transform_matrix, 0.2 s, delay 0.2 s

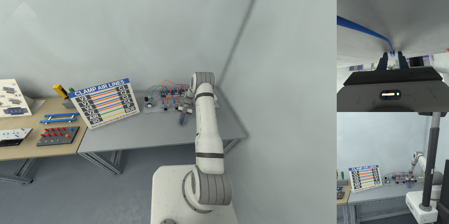R 518 19 17, -69 29 -66, -39 -92 0, 29. Base. Camera 2 147 755, 65 -3 -76, -4 -100 0
matrix: 0.610 -0.390 -0.690 0.518 -0.258 -0.921 0.292 0.019 -0.749 0.000 -0.662 0.017; gripper: 0.029
base: 0.000 0.000 0.000

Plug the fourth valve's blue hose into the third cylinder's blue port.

matrix: 0.608 -0.398 -0.687 0.518 -0.264 -0.917 0.298 0.019 -0.749 0.000 -0.663 0.015; gripper: 0.000
